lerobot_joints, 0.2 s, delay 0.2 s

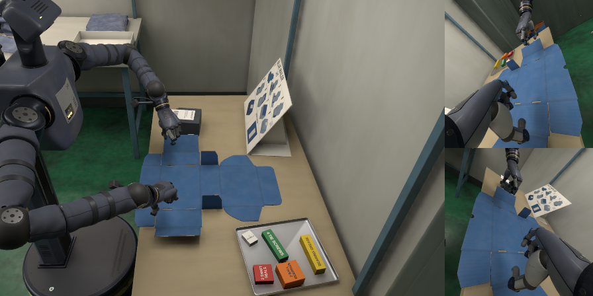R joints 64 77 -85 116 104 -33 -40, 445 -234 862, 9 15 -98, 46 87 17, 29, tips 16 16 107, 16 78 107, 6 44 74, -10 40 66, -21 40 60. L joints 57 58 -77 123 63 -40 6, 441 98 862, 9 -15 -98, -49 86 -17, 29, tips 15 -16 107, 16 -78 107, 6 -43 74, -10 -41 66, -21 -39 60. Torso joints 662. Base. Camera 574 -1066 1780, 6 78 -63, 100 -4 4
{"right_j1.pos": 64.2, "right_j2.pos": 76.8, "right_j3.pos": -85.0, "right_j4.pos": 115.9, "right_j5.pos": 104.4, "right_j6.pos": -32.9, "right_j7.pos": -40.1, "right_grip.pos": 31, "right_thumb_x.pos": 16.4, "right_thumb_y.pos": 16.3, "right_thumb_z.pos": 106.8, "right_index_x.pos": 16.2, "right_index_y.pos": 77.7, "right_index_z.pos": 107.1, "right_middle_x.pos": 6.4, "right_middle_y.pos": 43.6, "right_middle_z.pos": 74.5, "right_ring_x.pos": -10.0, "right_ring_y.pos": 39.8, "right_ring_z.pos": 65.7, "right_little_x.pos": -21.1, "right_little_y.pos": 39.6, "right_little_z.pos": 59.6, "left_j1.pos": 57.0, "left_j2.pos": 57.8, "left_j3.pos": -76.8, "left_j4.pos": 123.3, "left_j5.pos": 62.6, "left_j6.pos": -39.9, "left_j7.pos": 6.0, "left_grip.pos": 30, "left_thumb_x.pos": 15.5, "left_thumb_y.pos": -16.3, "left_thumb_z.pos": 107.0, "left_index_x.pos": 16.1, "left_index_y.pos": -77.8, "left_index_z.pos": 107.3, "left_middle_x.pos": 6.1, "left_middle_y.pos": -43.4, "left_middle_z.pos": 74.4, "left_ring_x.pos": -9.5, "left_ring_y.pos": -40.6, "left_ring_z.pos": 66.1, "left_little_x.pos": -21.1, "left_little_y.pos": -39.3, "left_little_z.pos": 59.9, "t1.pos": 662.2, "forward.pos": 0.0, "left.pos": 0.0, "turn_left.pos": 0.0}

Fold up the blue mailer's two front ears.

{"right_j1.pos": 54.1, "right_j2.pos": 80.1, "right_j3.pos": -85.9, "right_j4.pos": 115.1, "right_j5.pos": 117.0, "right_j6.pos": -31.4, "right_j7.pos": -65.4, "right_grip.pos": 31, "right_thumb_x.pos": 16.5, "right_thumb_y.pos": 15.1, "right_thumb_z.pos": 106.4, "right_index_x.pos": 16.2, "right_index_y.pos": 77.7, "right_index_z.pos": 107.7, "right_middle_x.pos": 6.4, "right_middle_y.pos": 43.8, "right_middle_z.pos": 74.6, "right_ring_x.pos": -10.0, "right_ring_y.pos": 39.8, "right_ring_z.pos": 65.7, "right_little_x.pos": -20.8, "right_little_y.pos": 39.6, "right_little_z.pos": 59.7, "left_j1.pos": 50.4, "left_j2.pos": 62.6, "left_j3.pos": -82.3, "left_j4.pos": 124.6, "left_j5.pos": 66.0, "left_j6.pos": -31.4, "left_j7.pos": -9.2, "left_grip.pos": 31, "left_thumb_x.pos": 15.6, "left_thumb_y.pos": -16.4, "left_thumb_z.pos": 107.0, "left_index_x.pos": 16.0, "left_index_y.pos": -77.9, "left_index_z.pos": 107.3, "left_middle_x.pos": 6.1, "left_middle_y.pos": -43.4, "left_middle_z.pos": 74.1, "left_ring_x.pos": -9.5, "left_ring_y.pos": -40.7, "left_ring_z.pos": 66.2, "left_little_x.pos": -20.6, "left_little_y.pos": -39.3, "left_little_z.pos": 60.0, "t1.pos": 662.2, "forward.pos": 0.0, "left.pos": 0.0, "turn_left.pos": 0.0}
